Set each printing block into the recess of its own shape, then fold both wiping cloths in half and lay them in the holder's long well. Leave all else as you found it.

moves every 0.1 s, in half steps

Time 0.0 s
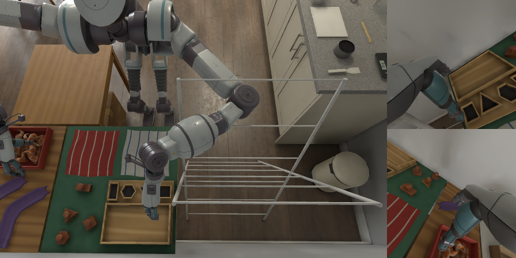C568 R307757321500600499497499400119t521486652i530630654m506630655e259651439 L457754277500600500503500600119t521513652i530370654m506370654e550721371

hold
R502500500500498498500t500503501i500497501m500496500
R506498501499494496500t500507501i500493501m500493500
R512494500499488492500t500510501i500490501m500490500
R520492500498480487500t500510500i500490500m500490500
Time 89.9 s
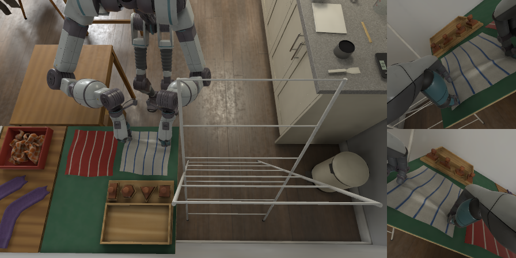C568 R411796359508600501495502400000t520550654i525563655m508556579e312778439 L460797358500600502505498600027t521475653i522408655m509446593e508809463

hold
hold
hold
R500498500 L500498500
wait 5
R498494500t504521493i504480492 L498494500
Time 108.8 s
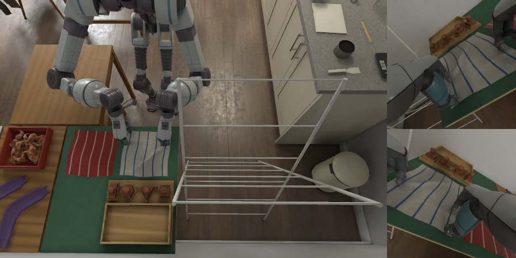C568 R410796360508600502495502400027t521525654i522591655m508554593e312779440 L459797359500600503506497600027t521475653i522409655m509446593e507809463

R500510500
hold
Li499500500
R500506498 L501504496
R499504496 L499504494
R499504492i499501500 L500504490
R499504486 L499504486
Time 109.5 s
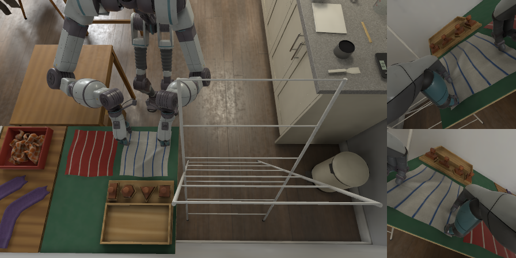C568 R410796359508600502495502400026t521525654i522589654m508554593e312779439 L459797358500600503506497600026t521475653i522411654m509446593e507809462

R498504479 L500502480i499497500
R499502473i499504501 L499502473i499495500
R500502469 L498502467i499495500
R500504467i499505501e505490485 L498502467
R498504467 L498502467i499495501
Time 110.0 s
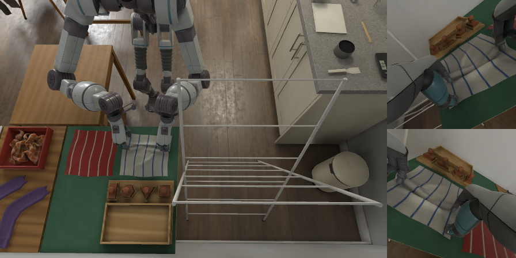C568 R409795353508600502495503400026t521524654i522589655m508554593e313777437 L459797352500600503506497600027t521475653i522409654m509446593e506808458

R498504467i499506500 L500502469
R497504471 L499502473
R498502477 L500500478
R499488486 L499488486
R500472490i499504501 L499472492
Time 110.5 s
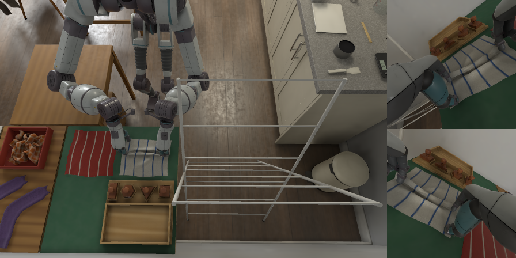C568 R409795347507600502495503400029t521524654i521593655m508554593e315776434 L459797346500600503506497600029t521475653i521406655m509446593e505806453

R499456486i500500501 L498456487498500500500i500501500
R498454475498500500500i500497500 L498454475i500502500
R498468455496500499500 L498470455496500499500i500503500
R497490440496500499500i500497499e511482476 L497490440496500499500
R497514438496500501500e509488483 L497514440496500501500
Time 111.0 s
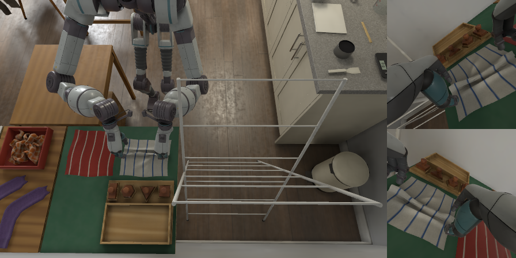C568 R409787338508600501495501400028t521524654i522592655m508554593e317771428 L458789337500600501506499600028t521475653i522408655m509446593e503802443

R497532451494500501500i500499500 L497530451494500501500
R499540471 L499538471
R498538489t500502500i500499500 L500538488t500499500i500503500
R500526498t500506500i501495500 L500526498t500496500i501506500
R500516500i501494500 L500514500i501507500
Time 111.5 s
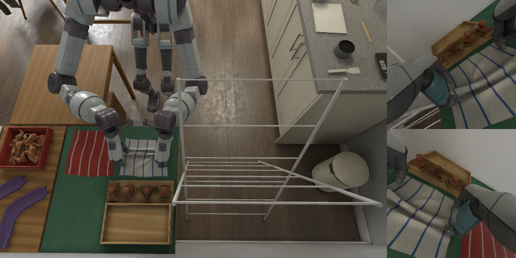C568 R408795331507600498495499400025t521526654i522590655m508554593e319773429 L458797330500600499506501600025t521474653i522412655m509446593e502802444

R500506500498500500500t500506500 L500504500t500496500i501506500
Rt500505500i500495500 Lt500496500i501506500
Rt500506499i500495500 L500502500t500496500i501506500
Rt500506499i501495500 Lt500496500i501506500
Rt500505500i501495500 Lt500496500i500506500
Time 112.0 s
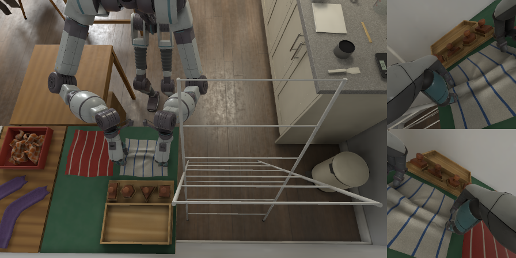C568 R408795331508600497495498400012t522535653i523582655m508554593e318773429 L458797330500600498506502600014t522468653i524421655m509446593e502803445

Ri501495500 Lt500496500i500506500
Rt500503500i500495500 Lt500496500i501506500
Rt500505500i500495500 Lt500495500i501506500
Ri500495500 Lt500495500i501506500
Rt500505500i501495500 Lt499495500i500506500
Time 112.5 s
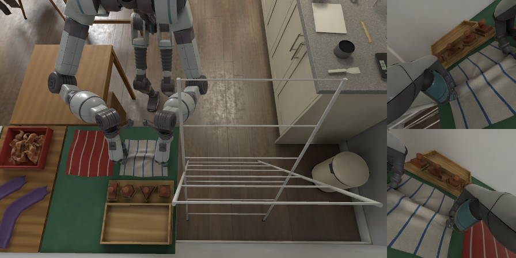C568 R408795331508600497495498400003t522541654i524574655m508554593e318773429 L458797330500600498506502600003t522461653i525431656m509446593e502803445

Rt500505500i501495500 Lt500495500i501506499
Rt500505500i501495500 Lt500495500i501507499
Rt499506500i500495500 Lt500495500
Rt499506500i500494500 Lt500494500
Rt500507499i501494499 Lt500494500
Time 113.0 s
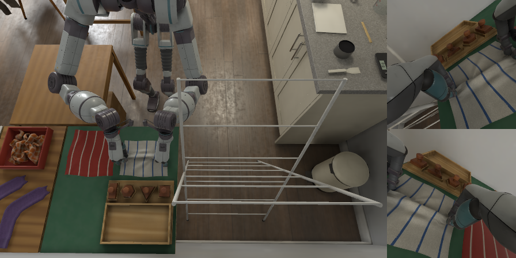C568 R408795331508600497495498400000t521546654i524568656m508554593e318773429 L458797330500600498506502600000t522456654i526437655m509446593e502803444

Rt500508499i501493498 Lt500493499
Rt500509498i501493498 Lt500493498i501506498
R500504500t501516495i502488496m500500497 Lt501486495i502513495m500500497
Rt502523492i503481492m500499496 Lt502479492i504519492m500501496
Rt503524491i504480491m500500496 Lt502479492i503518492m500501496
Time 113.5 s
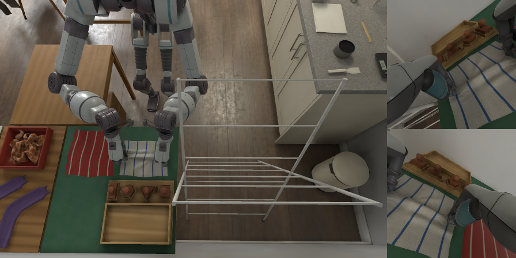C568 R408795331508600497495498400000t520550654i525563655m508554590e319773429 L458797330500600498506502600000t521454654i526442653m509446590e502803444

Rt503523492i503481492m500500496 Lt503479493i503515494m500500496
R498498500t503520493i503482493m500500496 L498496500t503481494i503513495m500500496
R498490502t503518494i500483494m500500496 L498488502t503482494i502513494m500500496
R494472501t503515495i496486494m500500496 L493472503t502484495i500513495m500500496
R491456504t507514495m500500496 L491456504t502485495i498512495m500500496
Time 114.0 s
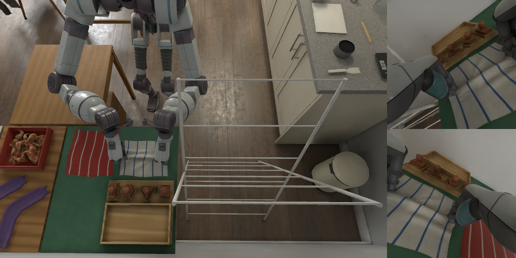C568 R407793331507600498495498400000t516552653i527562654m509554584e318773429 L457795330500600498506502600000t519452653i526439654m509446584e502802443

R491450504t507515495i501487495m500500496e488478488 L491452506m500500496
R491458504m500501497 L491456504i502513495m500499497
R494472501t506502500i499504501m500502498 L495474503500500500500t502496499i500498500
Rt506501500m500501504 Lt502499499i500496501m500499503
Rm500499508 L500500500i500496501m500500507
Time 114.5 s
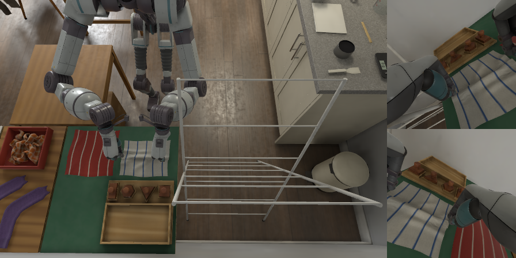C568 R406784332508600497495498400000t515549654i525562654m509555580e316769427 L456786331500600498506502600000t519454653i526439654m509445581e500800439

Rt506502500m500499510 Lm500501508
Ri500503501m500500507 Lt502496499i500498500
Ri500504501m500500505 Lt502495499m500500502
Rt505502499m500500503 Lm500500499
hold
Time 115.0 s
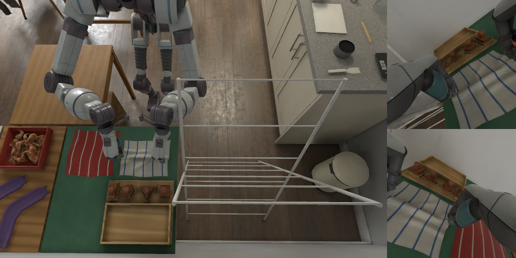C568 R406784332508600497495498400000t516549653i526563655m509554592e316769427 L456786331500600498506502600000t519455653i526439654m509446588e500800439

Lt502496499m500500499
Lt501496499i500497501
Rt504502500i500504501
hold
Li500498500
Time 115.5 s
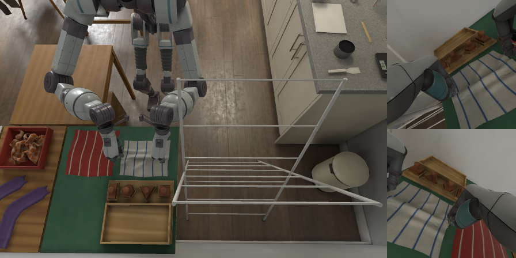C568 R406784332508600497495498400000t517548653i527562654m509554592e316769427 L456786331500600498506502600000t519454653i526438655m509446587e500800439

hold
Rt504501500i500505501
Lt501497499m500500501
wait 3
Rt503501499 Lm500500499
hold
Rt503502499
Rt503503500i500504501m500500499
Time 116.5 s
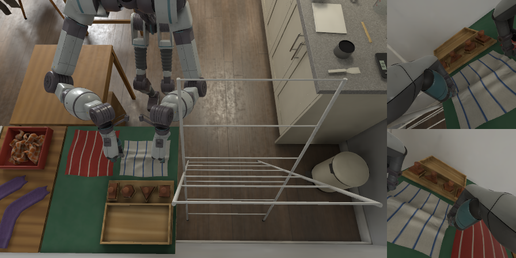C568 R406784332508600497495498400000t517548653i527561654m509554592e316769427 L456786331500600498506502600000t519454653i527439654m509446587e500800439

Rt503504499m500500498 Lm500500499
Rm500500498 Lt501497499i500496501
Rt503502500
Rt503502500
Rm500500499
Rt503502499i500505501 Lt501497499
Rm500500501
Rm500500501 Lm500499499
Rt503503499i500504500m500501500
Rm500500498
Rm500500497
hold
Rm500500498
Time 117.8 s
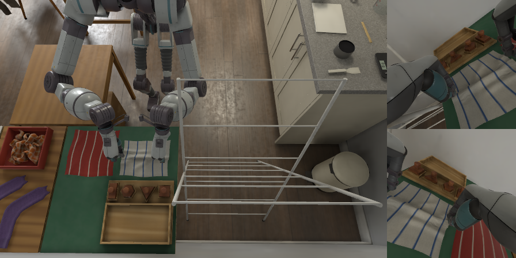C568 R406784332508600497495498400000t517548652i528561654m509554587e316769427 L456786331500600498506502600000t519454653i527439654m509445585e500800439

Rt502503499
Rm500500499 Lt501497499
Rm500500499
Rm500500499
R502502500t502500500i500507502 L502504500t501500499i500494501m500501501
R506508501500500498500t502490501i499516503m500500503 L506508503t501509500i498481503m500501504
R510514502501500496500t502480501i499525503m500500506 L507514505t501517500i498474502m500500506
R510516502t501479500i497525500m500500506 L507516505t500518500i497480500m500500506
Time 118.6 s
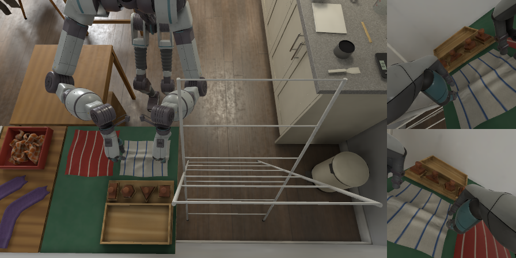C568 R407786332509600498495498400012t519534653i527579658m509554590e317770427 L457788332500600498506502600013t520466653i525421657m509446590e501801440

R510516502499500496500t501487500i497517498 L507516505t500511500i497482498
R508514501t501496500i497507498 L507514505i498493498
R506510501i498501499 L503510505t501500500
Rt501501500 Lt501499501
Rt501501500i500499500 L500502500i500501500
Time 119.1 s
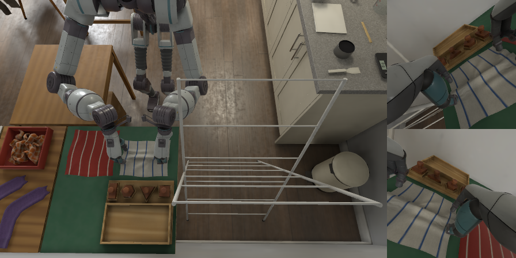C568 R409788333511599497495498400024t520527653i523589655m509554592e318772428 L458790333500600498506502600024t521473653i523411655m509446593e502802443

Ri500499500
Lt500499500i499501500
Rt500501500 Li499501500
Rt501501500i499499499
hold
Ri499499500
R500508500 L500506500
R500520500 L500518500
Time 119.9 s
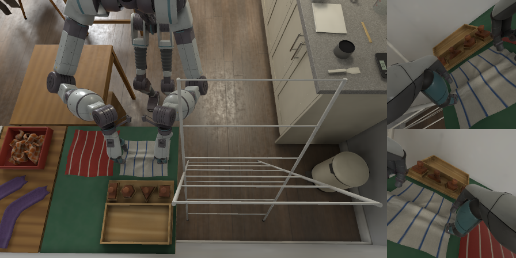C568 R409789332511599497495498400022t522528653i522588655m509554592e318772429 L458791333500600498506502600022t521472653i522412655m509446593e502802443

R500530502 L500528500
R500532502 L500532500
R500528500 L500528500
R500524500 L500522500
R500516500 L500514500
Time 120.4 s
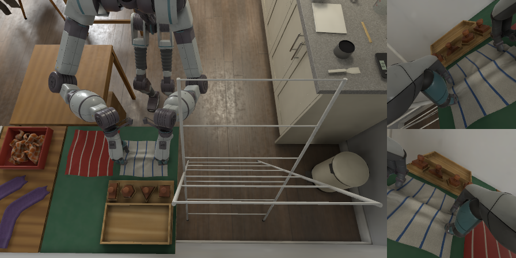C568 R409795333511599497495498400022t522528653i522588655m509554592e318775431 L458797333500600498506502600022t521472653i522412655m509446593e502804447

R500512500
Rt500500501 Lt501500500
hold
Rt500499501i500501500 Lt501501500i500499500
R500510498t500495501i500504500 Lt501505501i499496500
R500508498t499490501i499507500 L500506498t501510501i499493500
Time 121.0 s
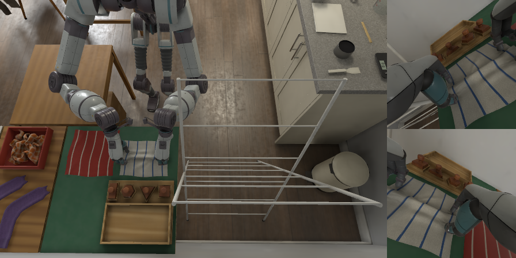C568 R409795333511599498495498400022t522529653i522589655m509554593e318775431 L458798333500600498506502600022t521471653i522411655m509446593e502804447

Rt499485500i499510500 Lt501516501i499491500
Rt499483500 Lt501518500i500493500
Rt500482500 Lt501518500
Rt500483500 Lt501516500i500498500
Rt500485500 Lt501513500
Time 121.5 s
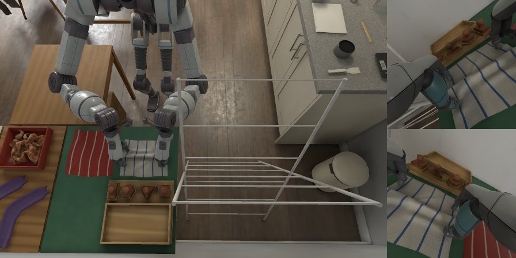C568 R408795332511599498495498400038t522518653i521599655m509554593e318775431 L458798332500600498506502600040t522484653i522401655m509446593e502804446

hold
Rt499490500 L500504502
Lt500506500
R501506504
Rt499493500 Lt500502500
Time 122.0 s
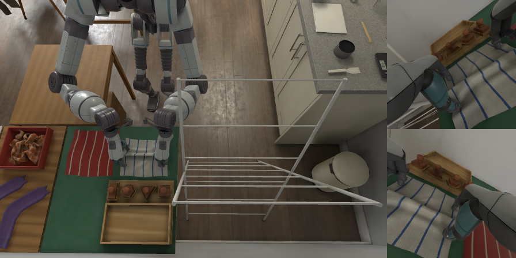C568 R409795332511599498495498400043t521513653i521599655m509554593e318775431 L458798333500600499506501600045t522489653i521401655m509446593e502804446

Rt500497500i500498500 Lt500501500
Rt500507500i501494499m500500499 Lt499500500
Rt501513499i502488498m500499496 Lt499499500
Rt501515499i501488499 Lt499502500
R500504498t501520498i501486498m500500496 L500502498t500496500i500504500
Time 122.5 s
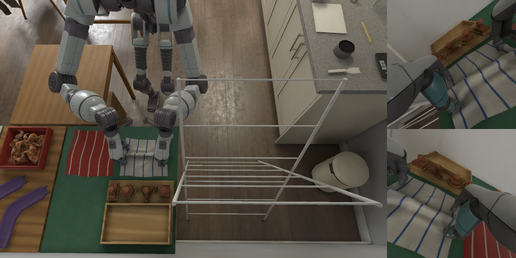C568 R409796333511599498495498400031t522519653i523588653m509554589e318775431 L458798333500600498506502600044t521488653i521401655m509446593e502804447

R500500498t501520498i501487498m500500496 L500498498t500494500i500505500
R500498498500500500500t501518497i502488497m500500496e494494497 L500496500i500505500
R500496502t501513497i502490498m500500496 Lt500495500i501505500
Rt499491502i499509503m500501508 L501498504500500500500t500496500i501506500
R501498504t498491503i498508504 L501500506t500496500i501506500
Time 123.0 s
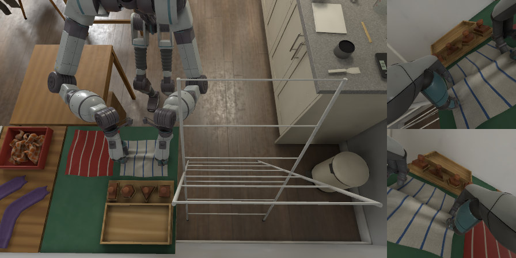C568 R409795333511599498495498400003t523540650i525574652m509553586e317774431 L458797333500600498506502600033t521481653i522409655m509446593e502804446

Rt499496503i499505503 Lt500496500i500506500
R499500504t500504501 L499502504t500496500i500505500
R499500504t500506500i500496500 L499500504t500496500i500505500
Rt500506500i500495500 Lt500496500i501506500
Ri500495500 Lt500496500i501506500
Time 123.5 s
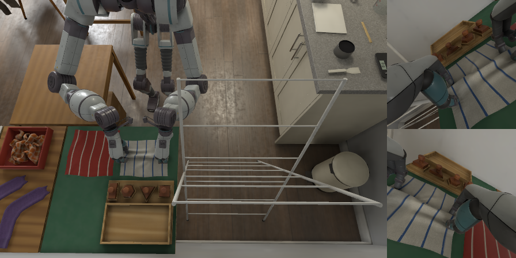C568 R409795334511599498495498400006t522539653i523577655m509555593e317774431 L458797334500600498506502600023t521475653i523417655m509446593e503804447

Rt500504500i501495500 L500500500t500496500i501506500
Rt500504500i501495500 Lt500496500i501505500
Rt500504500i501495500 Lt500496500i501505500
Rt499504500i500495500 Lt500495500i500505500
Rt499504500i500495500 Lt500495500i500505500
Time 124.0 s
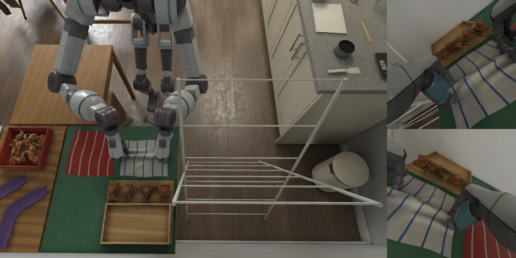C568 R409795334511599498495498400000t522545653i525569655m509555593e317774431 L458797334500600498506502600013t522469653i524426655m509446593e502804447

Rt500504500i501495500 Lt500495500i500505500
Rt500504500i501495499 Lt500495500i501506500
Rt500505500i501494499 Lt500495500i501506500
Rt500506499 Lt500495500i501506499
Rt501507498i501493498m500500499 Lt500495500i501506499
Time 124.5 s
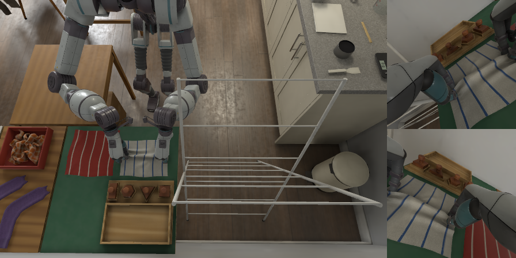C568 R409795334511599498495498400000t521548654i525567656m509555593e317774431 L458797334500600498506502600001t522462653i525434655m509446593e502804447

Rt501514495i502485495m500500496 Lt499495500
Rt502521492i503478492 Lt499495500i500503499
Rt502522492i504478492m500500496 Lt500495500
Rm500500496 Lt500494500
Rt502523492i504479492m500500496 Lt500493500
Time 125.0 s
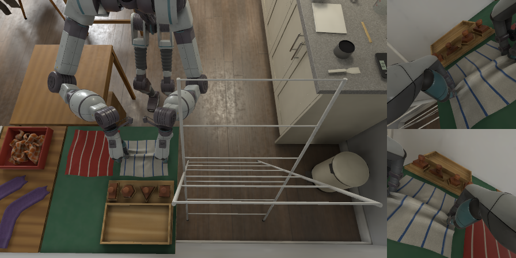C568 R409795334511599498495498400000t521548654i528564655m509555588e317774431 L458797334500600498506502600000t521456654i525436655m509446593e502804447

Rt502524492i501479491m500500496 Lt500492499i500501500
Rm500500496 Lt501493498i501505499
Rm500500496 Lt502485495i502514495m500500497
Rm500500496 Lt503479493i504521492m500501496
Lt503478492i504521491m500500496
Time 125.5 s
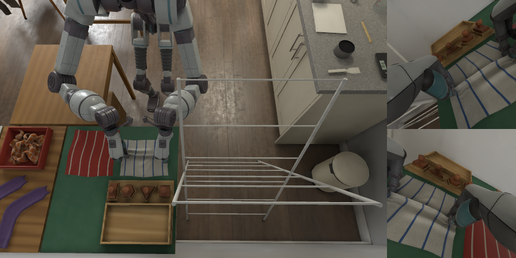C568 R409795334511599498495498400000t518549654i527563655m509555581e317774431 L458797334500600498506502600000t522454654i527435655m509446590e502804447

Rm500501498 Lm500500496
Lm500500496
Rm500501499 Lm500500496
Ri502480492 Li502521492m500500496
R500496500t505520494i501482493 L500496500t503482494i502519493m500500496
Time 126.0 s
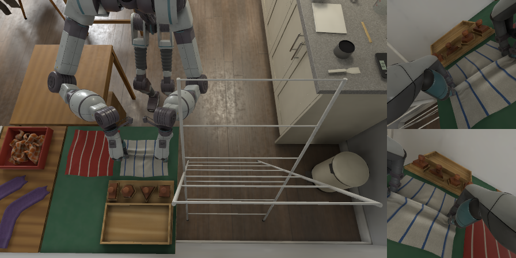C568 R409795334511599498495498400000t517549654i526563655m509556579e317774431 L458797334500600498506502600000t520453654i526435655m509446584e502804447

R498488502t506518494i502484494 L498490502t503483494i501517493m500500496
R493474503t506518494 L495474503i501516494m500499497
R491458504 L491460504t503483495i502516494
R491452504i501485494 L491452504t504484495i503516494m500498498
R491458502t505517495 L491458504
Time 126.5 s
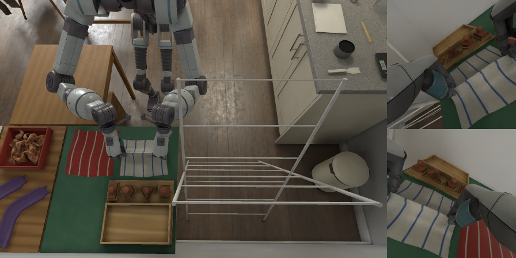C568 R407788335511599498495498400000t517549654i526562654m509556579e316772430 L456790335500600498506502600000t519454654i526435655m509445579e501803443

R494474501i501486495 L495472503i502515495
R498488502
hold
Lt503485495i502514495
hold
R498496498498500500500i502486495 L500496500498500500500
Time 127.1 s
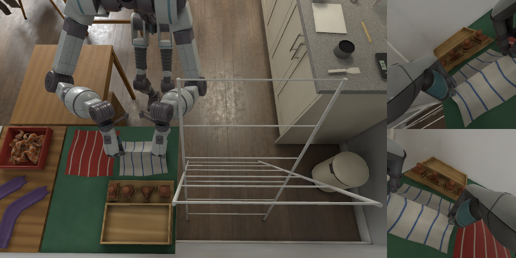C568 R407784335511599498495498400000t516549654i525563655m509556579e316771429 L455786335500600498506502600000t519454654i526435655m509444578e501802441

R498490498496500499500 L498490498496498499500
R494480497492500497500 L494480497490494498500
R491468494489502494500e482494507 L491468496484490497500
R487454492483502491500t506517495e477494512 L485454495476488496500
R486442489478502488500e475496516 L481442492470484495500
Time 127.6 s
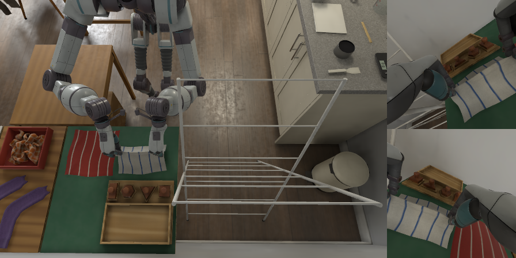C568 R405776333516598488494488401000t516548654i525562654m509556579e313770430 L453778333503599485499515599000t519454654i526435655m509444578e499802441

R484436489476504487500e474500520 L481436492467482494500
R482434489474504485500e476502520 L479434490467482494500
R482434487474502485500e478504520 L479434490467482492500
R482436487474502487500e480504519 L479436490467482492500
R486442487478502488500e485504516 L481444490470482495500
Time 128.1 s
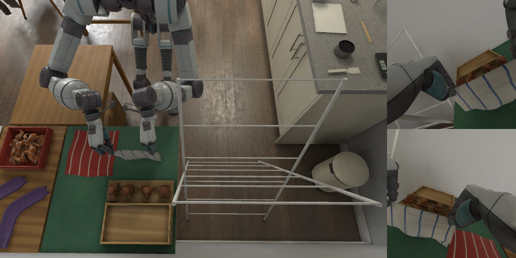C568 R401759329526590466489468406000t516548654i525562654m509556579e307770435 L449761330513590459485543589000t519454654i526435655m509444578e495802439

R490454490481502490500e489504514 L485454491474486495500
R493468493485502493500e492504511 L489468494482490497500
R495480495491502494500 L492480497488494498500
R498492498
R500496500498500500500 L500498498
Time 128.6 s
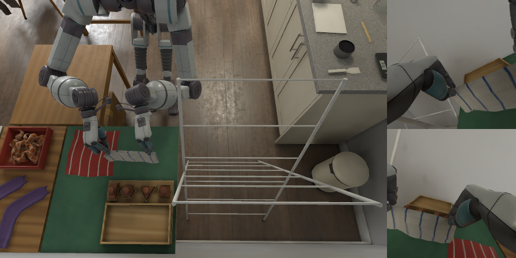C568 R400752327530586458486461409000t516548654i525561654m509556579e305771437 L447754328518584449480553582000t519454654i526435655m509444578e492801437

hold
R500500500
hold
hold
hold
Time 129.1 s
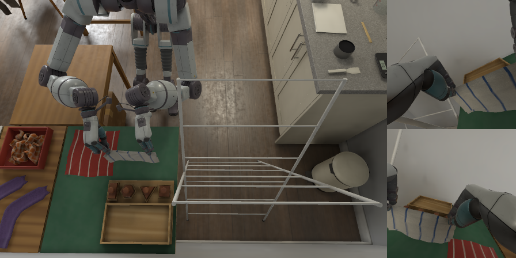C568 R400752327530586458486460409000t516548654i525561654m509556579e305771437 L447754328518584449480553582000t519454654i526435655m509444578e492801437

hold
hold
hold
hold
hold
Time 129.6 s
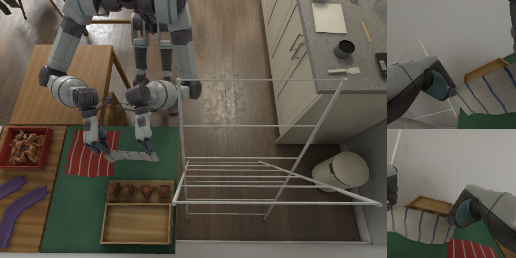C568 R400752327530586458486460409000t516548654i525561654m509556579e305771437 L447754328518584449480553582000t519454654i526435655m509444578e492801437

hold
hold
hold
hold
hold
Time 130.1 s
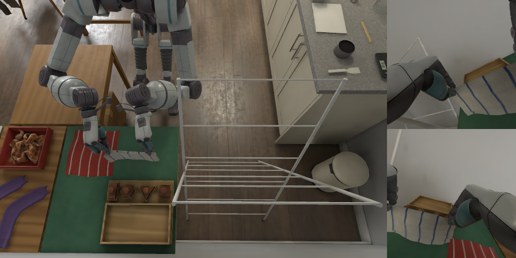C568 R400752327530586458486460409000t516548654i525561654m509556579e305771437 L447754328518584449480553582000t519454654i526435655m509444578e492801437

hold
hold
hold
hold
R499498494498500498500 L497496493498498500500
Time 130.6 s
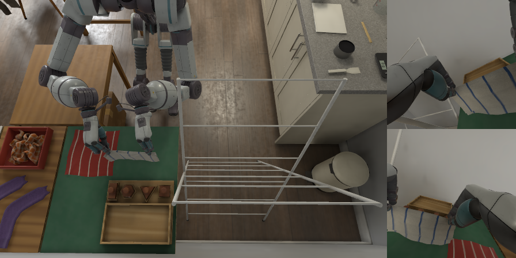C568 R400752327530586458486460409000t516548654i525561654m509556579e305771437 L447754328518584449480553582000t519454654i526435655m509444578e492801437

R497494483499500496500 L497492483498496498500
R494486466497500493500 L492484468498492498500e503474462
R491478452496502489500 L491478450496488497500e511458441
R488472433492502486500 L491470429494484497500e494450432
R488470419491502484500 L489468417497482495500e488440423
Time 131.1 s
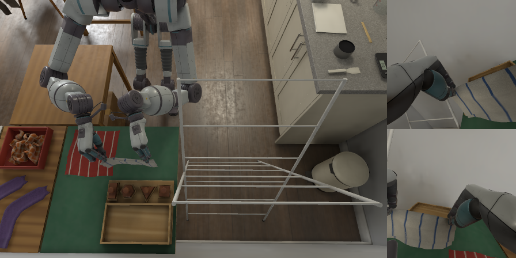C568 R398747315537581454482458411000t516547654i526561654m509556579e307770434 L445749316525582449473556578000t519454654i526435655m509444578e491794427

R493470405491502484500 L491466405497484495500e494430420
R503476397492502486500 L505474397494486497500e495436430
R518488393 L520486392496492499500e491450448
R527498395497500495500 L525496395498496500500e493460460
R529514408 L528512405
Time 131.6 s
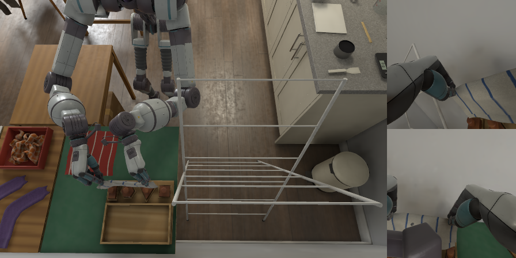C568 R401743289543576452478457412000t516547654i526561654m509556579e318765422 L449745290532581450468559574000t519454654i526435655m509444578e489779411

R525532419500500498500 L525532419500502502500
R518558436502502498500 L518558434504502503500
R512580447504502499500e535508488 L512578447506502503500
R508596455506502499500 L506596454506502503500e503506507
R504598454507500497500 L504600454505502505500e523492498
